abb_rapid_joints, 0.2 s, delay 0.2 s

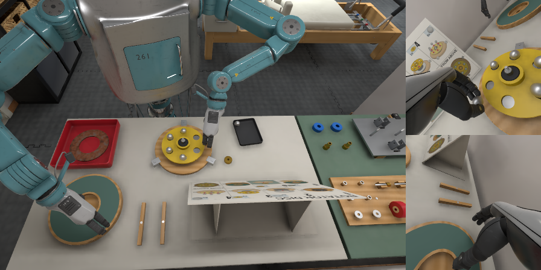R joints 70 61 -76 89 79 -51 -2, 536 -335 88, -9 -5 -99, 87 49 -10, 89, tips 15 -5 124, 21 99 126, 4 99 125. L joints 86 42 -108 125 33 -58 72, 417 92 77, 0 0 -100, -87 50 0, 18, tips 15 -29 124, 24 -62 125, 7 -63 125. Torso joints 347. Base. Camera 789 -115 736, -50 25 -83, 40 92 3
T_ROB_R: MoveAbsJ [70.1,60.6,-75.7,88.5,79.2,-50.8,-2.5], vmax, fine, tool0;
T_ROB_R: g_MoveTo 89.0;
T_ROB_R: Set_thumb [15.1,-5.2,124.4];
T_ROB_R: Set_index [21.1,99.1,125.7];
T_ROB_R: Set_middle [4.1,98.7,125.1];
T_ROB_L: MoveAbsJ [85.9,41.7,-108.1,124.6,33.1,-58.1,72.4], vmax, fine, tool0;
T_ROB_L: g_MoveTo 17.8;
T_ROB_L: Set_thumb [15.2,-29.5,124.3];
T_ROB_L: Set_index [23.7,-61.7,125.4];
T_ROB_L: Set_middle [6.7,-62.9,125.2];
Set_torso [347.2];
Set_base [0.0,0.0,0.0];

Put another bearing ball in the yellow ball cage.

T_ROB_R: MoveAbsJ [70.2,60.7,-75.6,88.8,79.2,-50.8,-2.3], vmax, fine, tool0;
T_ROB_R: Set_thumb [15.2,-5.1,124.5];
T_ROB_R: Set_middle [4.1,99.1,125.9];
T_ROB_L: MoveAbsJ [83.9,31.4,-107.9,117.2,32.1,-57.9,74.3], vmax, fine, tool0;
T_ROB_L: g_MoveTo 3.2;
T_ROB_L: Set_thumb [16.3,-38.3,122.2];
T_ROB_L: Set_index [22.9,-57.3,124.2];
T_ROB_L: Set_middle [6.4,-58.0,123.5];
Set_base [0.0,0.1,0.0];
